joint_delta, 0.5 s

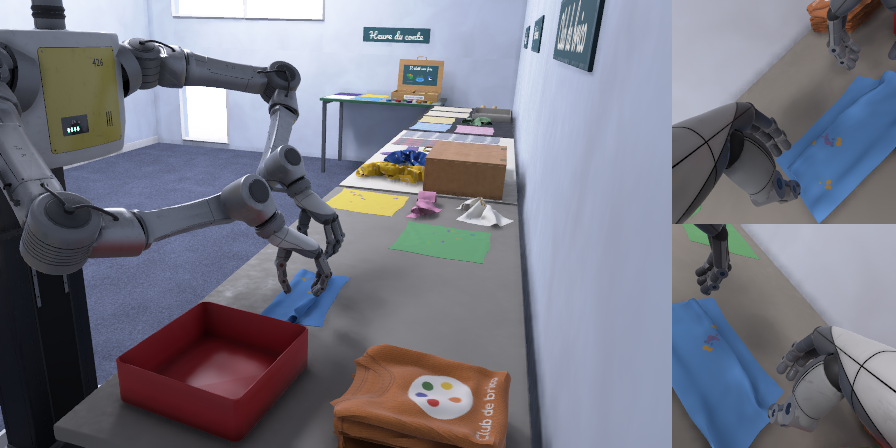R joints 49 29 -68 99 25 -64 55, 645 -1 79, 0 -1 -100, 89 45 0, 41, tips 14 22 134, 25 80 135, 6 79 135, -11 80 131. L joints 66 60 -105 115 16 -50 98, 604 206 79, 0 1 -100, -99 16 0, 42, tips 14 -21 134, 24 -80 136, 6 -79 135, -11 -80 131. Torso joints 780. Base. Camera 1042 -971 586, -30 90 -33, 95 32 3

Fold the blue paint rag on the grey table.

R559542481513639588349501t500500500i500500500m500500500r500500500 L551548457532503630383501t500500500m500500500r500500500 T501 B500500500
